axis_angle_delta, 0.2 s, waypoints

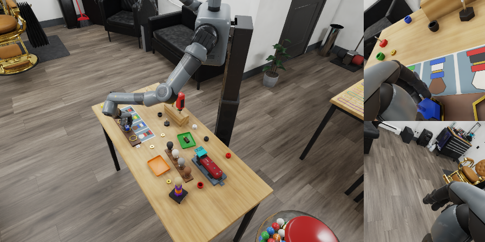R 502 -341 543, 0 0 -100, 100 0 0, 96, tips 17 -13 122, 29 106 123, 6 107 125, -18 107 121. L 508 297 46, 3 10 -99, 26 96 10, 31, tips 17 -21 123, 26 -69 125, 6 -69 124, -14 -43 56. Base. Camera 15 1235 1064, 11 -71 -69, -99 -16 1

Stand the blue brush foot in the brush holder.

right position: 0.0 0.0 0.0; rotation: -0.28 -0.95 -0.13 0.1; thumb: 0.0 0.0 0.0; index: 0.0 0.0 0.0
left position: -0.1 0.1 -0.5; rotation: 0.95 -0.17 0.26 1.0; gripper: 1.6; thumb: 0.1 -1.6 -0.3; index: -0.1 0.9 -0.2; middle: 0.0 0.7 -0.2; ring: 0.0 0.1 0.0
base: 0.0 0.0 0.0
